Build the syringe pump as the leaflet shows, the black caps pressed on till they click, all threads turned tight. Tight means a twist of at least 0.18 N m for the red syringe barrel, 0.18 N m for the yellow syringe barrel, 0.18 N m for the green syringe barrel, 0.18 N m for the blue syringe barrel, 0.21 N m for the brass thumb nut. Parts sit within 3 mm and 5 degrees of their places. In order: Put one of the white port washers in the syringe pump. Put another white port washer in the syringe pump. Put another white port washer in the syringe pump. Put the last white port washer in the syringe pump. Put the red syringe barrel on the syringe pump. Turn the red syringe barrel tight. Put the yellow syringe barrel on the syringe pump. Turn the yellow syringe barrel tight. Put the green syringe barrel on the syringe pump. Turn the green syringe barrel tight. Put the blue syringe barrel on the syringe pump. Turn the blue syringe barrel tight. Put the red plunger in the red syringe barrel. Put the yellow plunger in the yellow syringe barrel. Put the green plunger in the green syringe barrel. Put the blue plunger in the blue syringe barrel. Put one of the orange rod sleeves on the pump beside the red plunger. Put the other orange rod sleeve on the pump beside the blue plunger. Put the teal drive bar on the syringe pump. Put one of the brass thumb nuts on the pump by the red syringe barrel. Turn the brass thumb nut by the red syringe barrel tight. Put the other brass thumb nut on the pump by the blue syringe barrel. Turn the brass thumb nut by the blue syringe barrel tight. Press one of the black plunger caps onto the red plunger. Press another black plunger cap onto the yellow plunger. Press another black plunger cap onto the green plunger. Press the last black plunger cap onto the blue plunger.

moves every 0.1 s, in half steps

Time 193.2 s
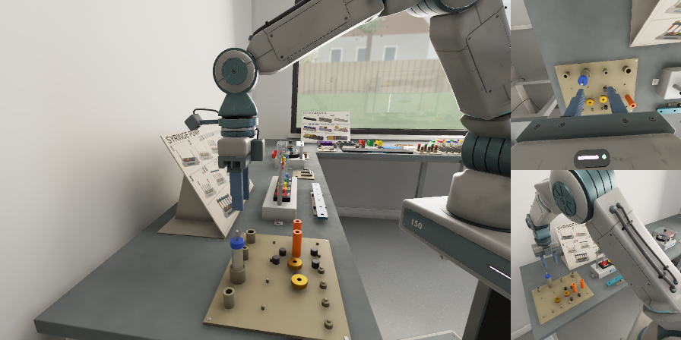C515 R492546361500600500517500599043e573454360

R488536459
R494516481
hold
hold
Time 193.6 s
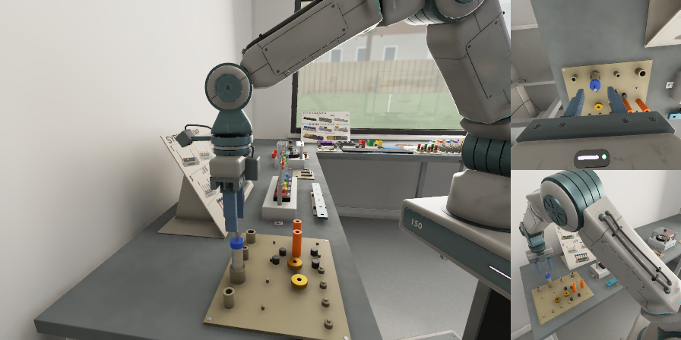C515 R490552354500600500517500599043e570457358

R500500500
R500502500
R501514498
R501528498
R501542498
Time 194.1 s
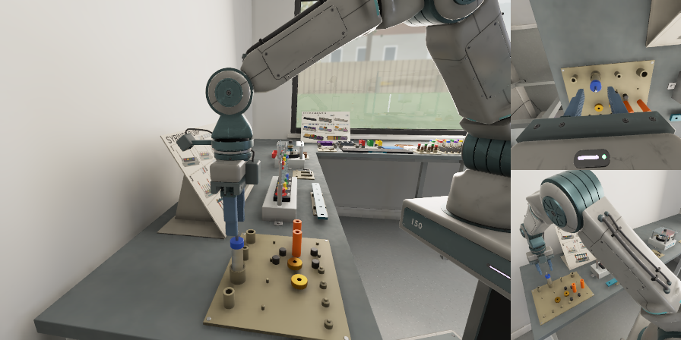C515 R490555353500600500517500599043e569458357

R500546500
R500540500
R499528502
R499514502
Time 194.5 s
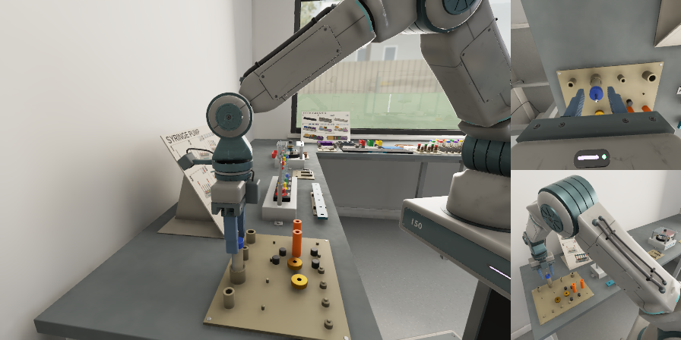C515 R490563353500600500517500599043e567461357

hold
hold
R500498500500500500460
R502498501500500500460
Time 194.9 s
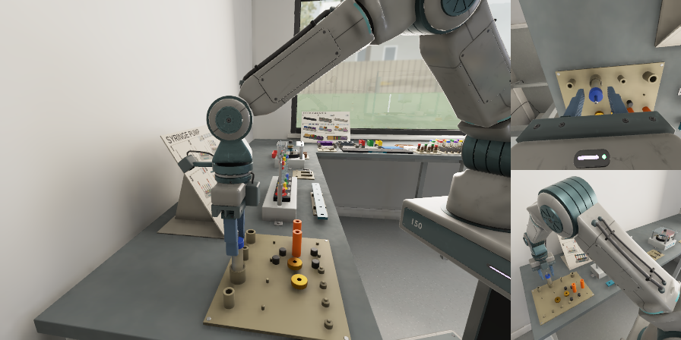C515 R490564353500600500517500599035e567461357

R500500500500500500465
R500500500
hold
hold
R500486500
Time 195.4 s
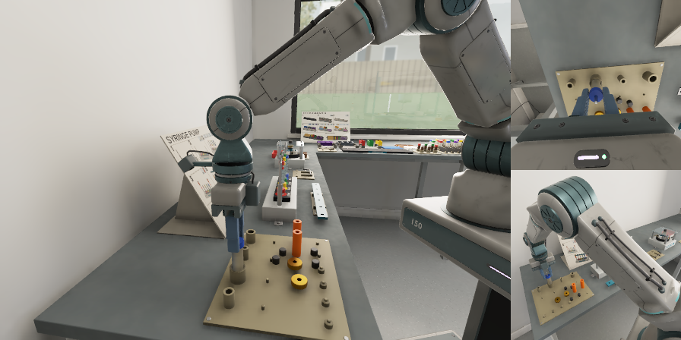C515 R490564353500600500517500599025e567461357

R500470500
R500440500
R501416503
R505400516
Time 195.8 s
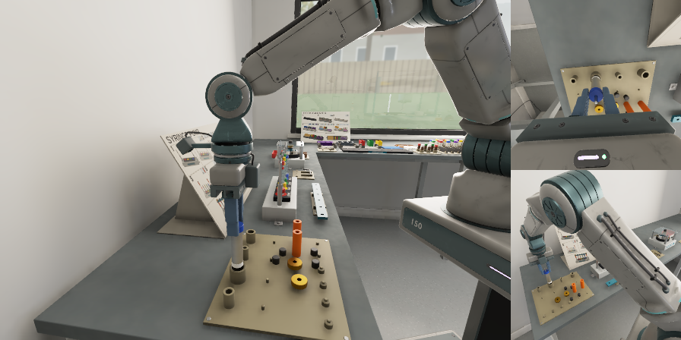C515 R490553354500600500517500599025e570457358

R511398531
R515402549
R519410562
R522416573
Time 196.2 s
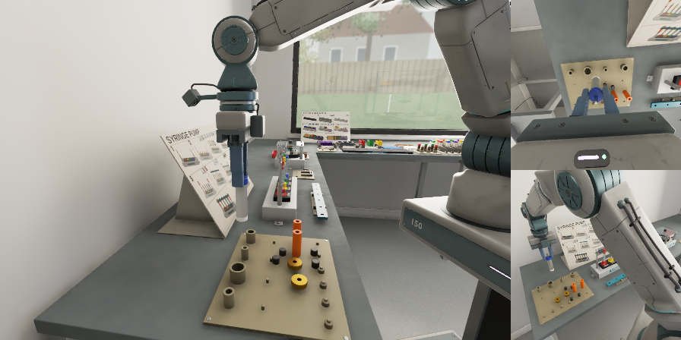C515 R493533362500600500517500599025e577449364

R523420579
R524424581
R525432584
R527450592
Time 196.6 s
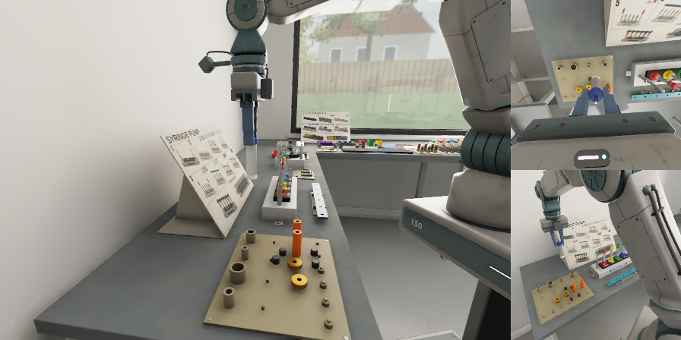C515 R497519377500600500517500599025e584443371

R531468599
R531484606
R531494606
R533500607e508494527
